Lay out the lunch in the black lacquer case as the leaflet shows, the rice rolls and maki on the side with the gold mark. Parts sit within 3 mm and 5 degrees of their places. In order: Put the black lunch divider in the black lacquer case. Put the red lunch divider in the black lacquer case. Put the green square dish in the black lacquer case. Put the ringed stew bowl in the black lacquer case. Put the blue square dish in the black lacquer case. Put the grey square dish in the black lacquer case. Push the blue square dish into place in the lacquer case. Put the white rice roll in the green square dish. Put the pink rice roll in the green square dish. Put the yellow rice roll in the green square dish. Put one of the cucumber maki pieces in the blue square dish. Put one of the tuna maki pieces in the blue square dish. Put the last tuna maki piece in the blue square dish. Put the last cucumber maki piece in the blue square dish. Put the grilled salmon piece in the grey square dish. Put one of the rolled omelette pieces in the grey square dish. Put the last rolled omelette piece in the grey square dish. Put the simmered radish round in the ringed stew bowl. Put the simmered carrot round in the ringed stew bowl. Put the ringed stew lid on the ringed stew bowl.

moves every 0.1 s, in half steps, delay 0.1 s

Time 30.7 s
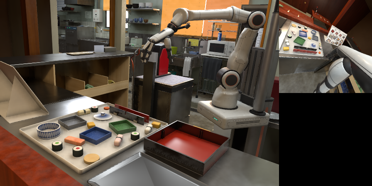C516 R527552588499600500404499472136t521485675i530648677m506649678r482650673l460647646e661489599

hold
B502500504
B509499514
B518497527
B526496540
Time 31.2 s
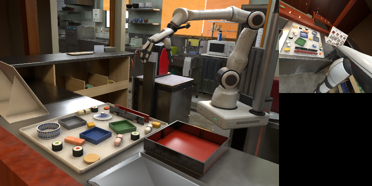C516 R525552584499600500405499469136t521484675i530648677m506649678r482650673l460647646e660489599

R496502500 B533496551
B539496560
B544496567
B547496573
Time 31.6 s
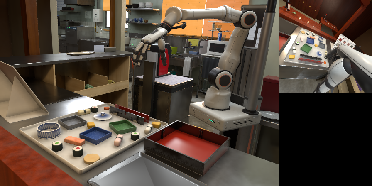C516 R515552561499600500411499454136t521484675i530648677m506649678r482650673l460647646e647489597

B548496575
B547496573
B544496568
B540496563
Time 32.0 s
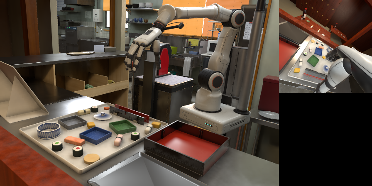C516 R507552526499600500424499435136t521484675i530648677m506649678r482650673l460647646e628489591

B534496555
B527497544
B519498530
B511498517
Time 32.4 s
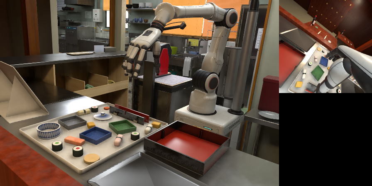C516 R507552502499600500435500424136t521484675i530648677m506649678r482650673l460647646e615489584

hold
hold
hold
hold
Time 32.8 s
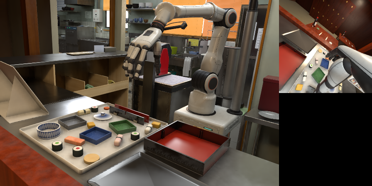C516 R508552499499600500436499423136t521484675i530648677m506649678r482650673l460647646e613489583

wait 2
Ri501500500r500491501l500499501
Ri502500500m502500500r500454496l502475509
Ri503500500m503500500r502415462l507431500
Rr503426433l510413463
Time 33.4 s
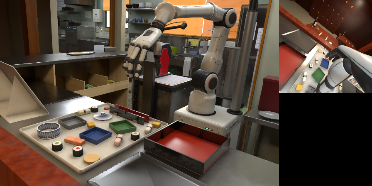C516 R508552499499600500436499423136t521485675i531648677m506649678r482632674l461640650e613489583

Rr502463432l506443435
Rr501493462l502482444
Rr501499487l500500475
Ri501500500r501500497l501500497
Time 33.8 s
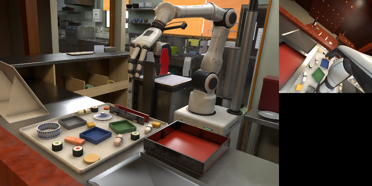C516 R508552499499600500436499423136t521484675i533648677m509649678r485557598l469555593e613489583

R494506506t500505501i501492501m500495500r501500498l501500497
R486522518t500510501i500487501m500489500l501501497
R475540532t500512501i500487500m500488500r500500499
R468556544t500513500i500489500m500488500
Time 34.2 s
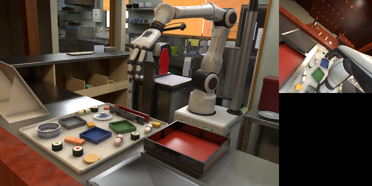C516 R506554501499600500436499423130t522490676i534639678m509644678r486557594l470555586e613489582

R461564551t500512500i500488500m500488500
R459572554500500500500t500512500i500487500m500488500
R459574554t500513500i500488500m500488500
R459576552t500512500i500488500m500488500
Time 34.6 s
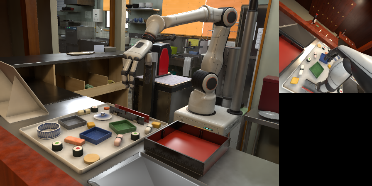C516 R498568511500600499436499423098t522506677i533623678m508627678r486557594l470555585e611488577

R459578552500500500500t500511500i500488500m500488500
R461580551t500510500i500488500m501488500
R465574546501500502500t500510500i500488500m501488500
R469570541t500509500i500488500m500488500
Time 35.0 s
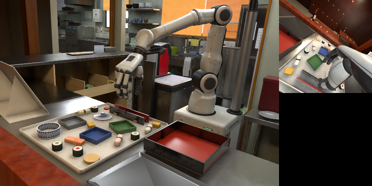C516 R489585523501600499436499423067t522521677i534607678m509612678r486557594l470555585e601486572

R474556533t500509500i500488500m500488500
R481542526t500510500i500488500m500488500
R489526516t500510500i500488500m500488500
Rt500510500i500494500m500488500
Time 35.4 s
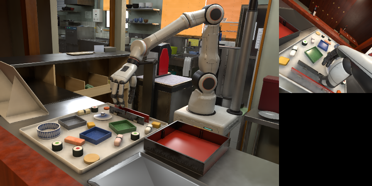C516 R483599531500600499436500423036t522534677i534590678m509594678r486557594l470555585e590486570

Rt500511500i500496500m500494500
Rt500507500m500499500
Rt500507498i499494498m500495498r500500498l500500498
Rt500501500i500499500m500498500r499500500l500500499
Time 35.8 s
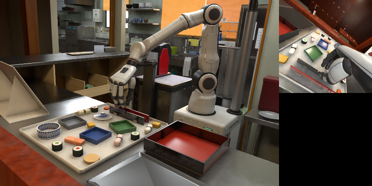C516 R482599531500600500436500423019t522545677i534584678m509586678r486557594l470555585e590486570

Rt500503499i500499499m500499499
Rt501514496i499494498m499495497r500501498l500500498
Rt500502500i500501500m500500501r500500501l500500501
Rt500505499i500498500m500497500r500500499l501500500
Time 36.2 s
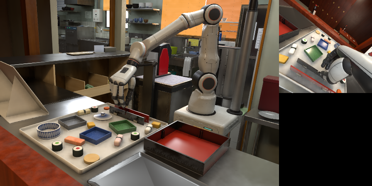C516 R482599531500600500436500423008t522552675i533580677m509582676r486557593l469556584e590486570

Rt501512496i499494498m500493498r500501496l501501497
Rt499496502i501503501m500502501r500500501l501500501
Ri501506502m500505502
Rr500500503l500500502
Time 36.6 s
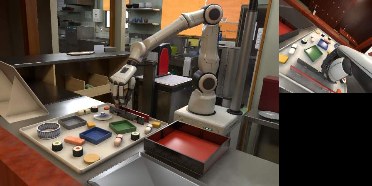C516 R482599531500600500436500423000t522560673i533577676m509577676r486558591l470556582e590486570

hold
hold
Rl500500501
R503500501
R506512498
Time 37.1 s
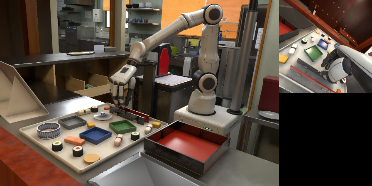C516 R482599531500600500436500423012t521550677i534583678m509583678r486557594l469556585e590486570

R510526494
R510534494
R507532496
R503530498
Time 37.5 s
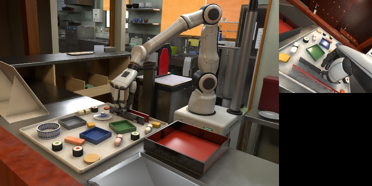C516 R484606530500600500436500423012t521549677i534583678m509583678r486558594l469556585e588486570

R502526499
R501516502
R501506502t500503500i500498500m500498500
Rt500506500i500494500m500495500
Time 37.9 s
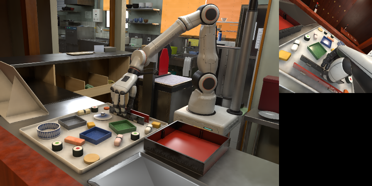C516 R484610530500600500436500423012t521550677i534583678m509583678r486558594l469556585e585486569

R503498501m500495500
Rt500506500i500494500m500495500
R501498502t500501500i500494500m500495500
Rt501504499i499497499m500498499l501500499
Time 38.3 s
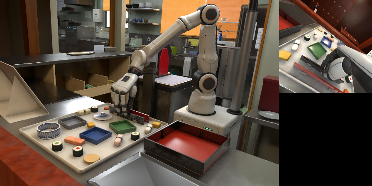C516 R485610530500600500436500423002t521554678i534578679m509578679r486558594l469556585e585486570

Rt501514495i498494497m500495497r500500497l501500497
Rt503524491i497491496m499492495r500500496l501500496
Rt503526489i497489495m499490494r500500496
Rt503526490i497487495m499489494r500500496l501501496
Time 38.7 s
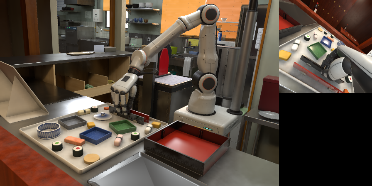C516 R484610530500600500436500423000t521556676i533577678m509577678r486557590l470556582e585486570

R500480500t503525491r500500496
R502456499r500501496l501501497
R509434492r500501496l500501497
R520426480
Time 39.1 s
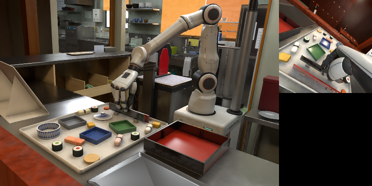C516 R485604530500600500436500423000t521557677i533577678m509577677r486558586l470557578e588486570

R539440461r499501496l500501497
R559466439
R569482426r499501497l500501497
R572486424
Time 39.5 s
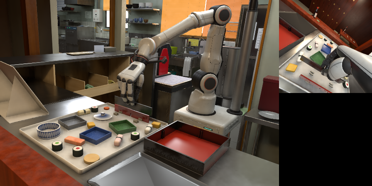C516 R495593520499600500436499423000t521557677i533577678m509577677r486559582l469559574e602486572

R571486425r500502498
R569488426499500498500
R569492426
R569496426499500498500
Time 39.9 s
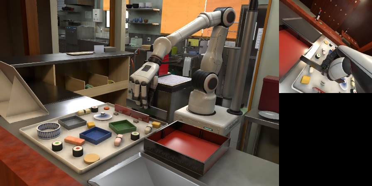C516 R510590503499600500436500423000t521557677i533577678m509577677r486560580l469559572e610488579

R571500425
R571502425
R571504425499500498500
R569508426
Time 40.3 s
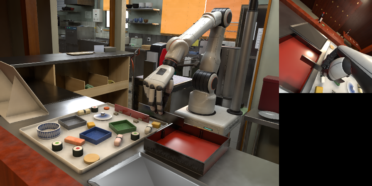C516 R526591486499600501436500423000t521557677i533577678m509577677r486560580l469559572e608488586

R570510423
R570512423497500499500
R564512429
R559512439
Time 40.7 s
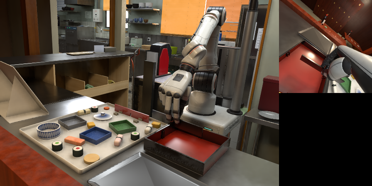C516 R541593469499600501436500423000t521557677i533577678m509577677r486560580l469559572e601487584

R546508452
R533506465
R515504483
hold
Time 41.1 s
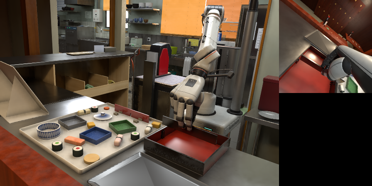C516 R551595460499600501436500423000t521557677i533577678m509577677r486560580l469559572e596486578

hold
R499498503
hold
hold
hold
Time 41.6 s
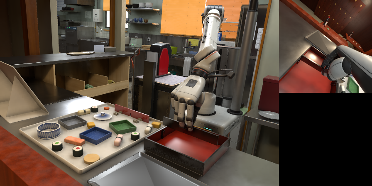C516 R551595460500600500436500423000t521557677i533577678m509577677r486560580l469559572e596486578

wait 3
R501502502501500502500
R504506502500500504500
R507508503500502504500
R506508501504500502500
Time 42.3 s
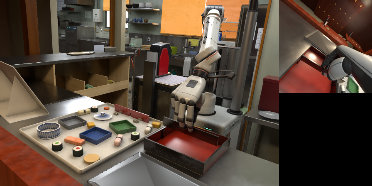C516 R551596460499600500436499423000t521557677i533577678m509577677r486560580l469559572e596486577

R501508497508500497500
R500506496
R502504496
R504502500499500498500
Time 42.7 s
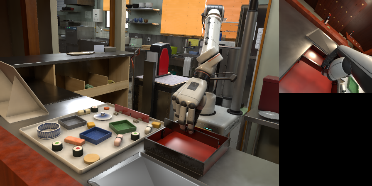C516 R552598459499600504436502423000t521557677i533577678m509577677r486560580l469559572e595486575

R501504502495500496500
R498508501495500496500
R498510504497500495500
R499508503
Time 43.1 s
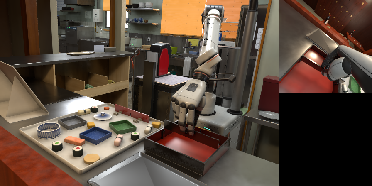C516 R552599459501600502436502423000t521557677i533577678m509577677r486560580l469559572e595486574

hold
hold
hold
R499500503
R498502504
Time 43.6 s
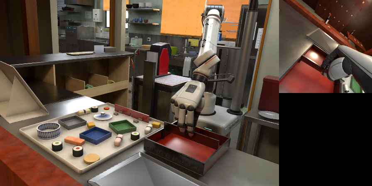C516 R552600459502600502436503423000t521557677i533577678m509577677r486560580l469559572e595486574

R497502502
R496502500
R496502498t502524490m499489495r500501499
R495502496
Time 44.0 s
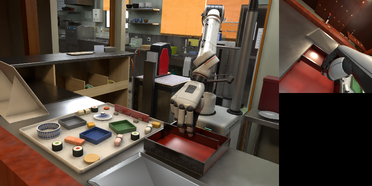C516 R551600459503600501436503423000t521557677i533576678m509577677r486560580l469559572e595486574

R495502496
R496502498
R496500498
R495500496
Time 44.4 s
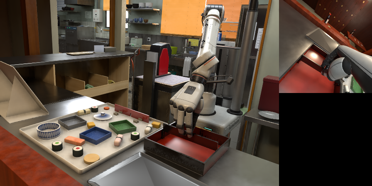C516 R551601458503600502436503424000t521557676i533577678m509577678r486561579l469559572e594486572

R496500498
R498502501
R499502503
hold
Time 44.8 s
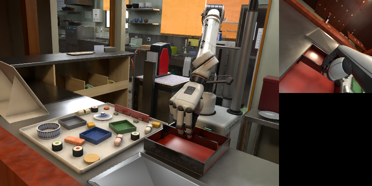C516 R550601458503600502436503424000t521557676i533577678m509577678r486561579l469559572e594486571

hold
R500502504497500502500
R503502508492500505500
R506502513489498509500
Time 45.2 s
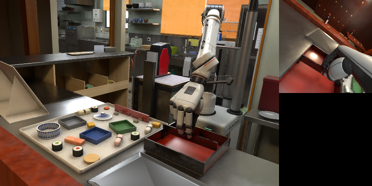C516 R551601458502600500436501424000t521557676i533577678m509577678r486561579l469559572e594486572

R506504513489498509500
R506504510490500506500
R505508508
R500508504500500500500
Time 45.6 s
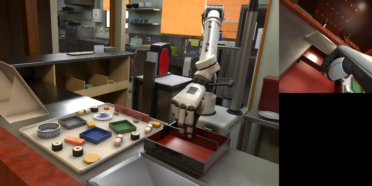C516 R552603460496600493436492424000t521557676i533577678m509577678r486561579l469559572e596486577

R497510499
R496510498502500499500
R497510499
R498510501
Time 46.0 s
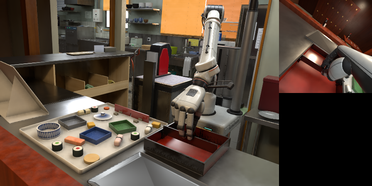C516 R552605460497600494436493424000t521557676i533577678m509577678r486561579l469559572e595486576

R499510503
R499512503
R498512501
R498510501
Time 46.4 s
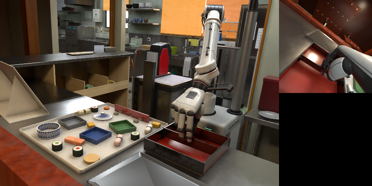C516 R552608460497600494436493423000t521557676i533576678m509577678r486561579l469559572e594486573

R498510501
R498510501
R498510501
hold
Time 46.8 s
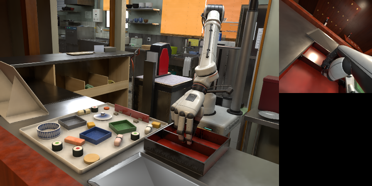C516 R552610460497600494436493423000t521557676i533576678m509577678r486561579l469559572e594486572

hold
R498500501
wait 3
Rt502520493i498489496m499491496
Rt501509497i499496498m500496498
Rt500499500i500501500m500501500
Rt500499500
Rt500499500i500502500m500502500
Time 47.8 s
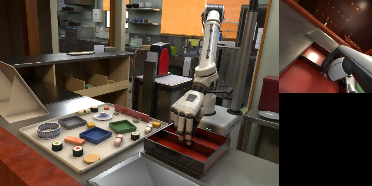C516 R552610460497600494436493423002t521555677i534577678m509578678r486561579l469559572e594486572

Rt500499500i500502500m500502500
Rt500496500i500505500m500504500r500500501l500500501
Rt500493500i500507500m500506500r500499502l500499502
Ri500505500r500497509l501497507
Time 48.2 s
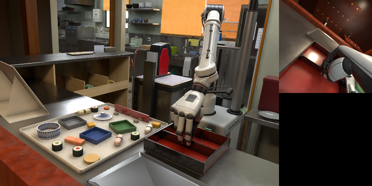C516 R552610460497600494436493423008t521551677i533581678m509581678r486561580l469559573e594486571

Rt500498500r500498506l501498505
Rl502497505
Rr500498505l501498504
hold
